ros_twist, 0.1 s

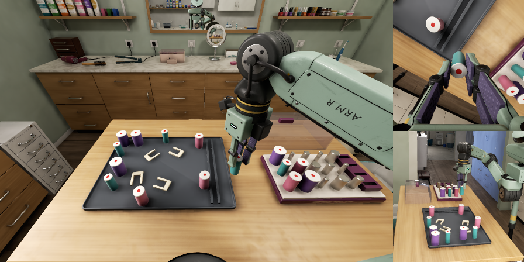R 514 -104 165, -1 1 -100, 57 -82 -1, 23. Base. Camera 242 1 473, 78 1 -63, 1 -100 0

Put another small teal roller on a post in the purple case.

twist: {linear: {x: 0.118, y: -0.252, z: 0.001}, angular: {x: 0.05, y: -0.06, z: 0.29}}
gripper: {position: 0.013}
cmd_vel: {linear: {x: 0.000, y: 0.000}, angular: {z: 0.00}}
